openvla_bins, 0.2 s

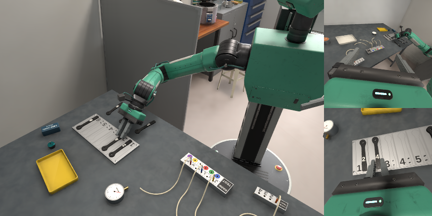R -171 110 976, -47 88 4, -75 -42 52, 15. L 463 35 699, -96 27 11, -10 -66 75, 110. Base. Camera 721, 0 -78 -62

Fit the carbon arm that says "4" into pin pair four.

128 125 125 128 128 128 1 128 128 128 128 128 128 255 128 128 128
